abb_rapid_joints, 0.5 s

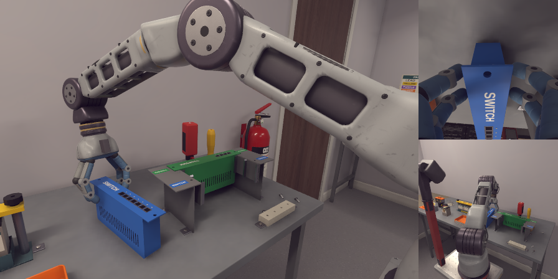R joints -23 57 57 3 81 100, 909 277 81, -25 -5 -97, 20 -98 -1, 56, tips 18 -36 146, 18 36 147, -18 36 146, -18 -36 146. Torso joints 379. Base. Camera 336 412 377, 74 -61 -27, -63 -78 3
MoveAbsJ [-23.0,56.6,57.0,3.2,80.6,100.3], vmax, fine, tool0;
g_MoveTo 55.6;
Set_thumb [18.2,-35.7,146.3];
Set_index [18.4,35.9,146.6];
Set_middle [-18.4,35.9,146.1];
Set_ring [-18.4,-36.0,146.5];
Set_torso [378.5];
Set_base [0.0,0.0,0.0];

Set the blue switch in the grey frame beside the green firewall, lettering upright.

MoveAbsJ [-23.2,52.9,59.8,2.7,79.8,100.6], vmax, fine, tool0;
g_MoveTo 61.4;
Set_thumb [18.2,-38.2,146.3];
Set_index [18.4,38.4,146.6];
Set_middle [-18.4,38.4,146.1];
Set_ring [-18.4,-38.5,146.5];
Set_base [0.0,-0.2,0.0];
